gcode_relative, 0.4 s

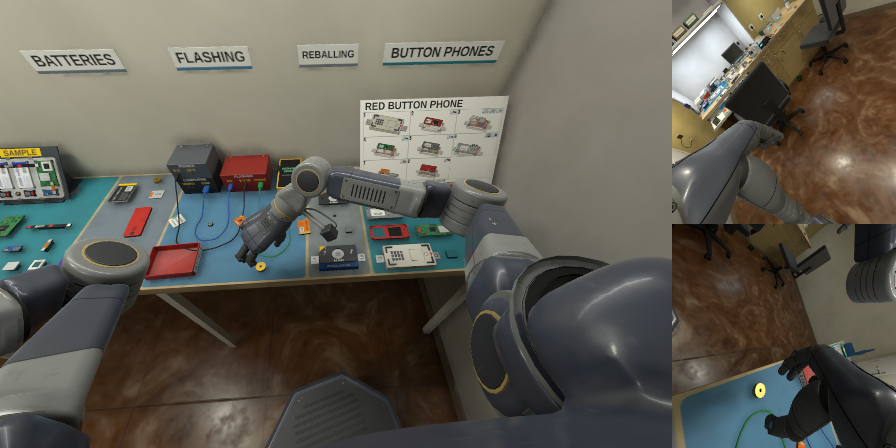R 461 34 83, 28 17 -95, -39 92 5, 56, tips 15 11 124, 24 82 126, 6 82 125, -10 40 66, -21 39 59. L 114 465 251, 2 1 -100, 77 -64 1, 96, tips 15 12 123, 21 -106 124, 4 -106 125, -13 -107 122, -28 -104 102. Base. Head -19 52. Camera 105 -24 591, 59 -20 -79, -32 -95 0

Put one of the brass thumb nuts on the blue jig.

T1 G91 G1 X5.1 Y24.7 Z-29.6 A-8.9 B14.3 C-7.8 S55.6
T2 G91 G1 X0.1 Y1.0 Z-0.5
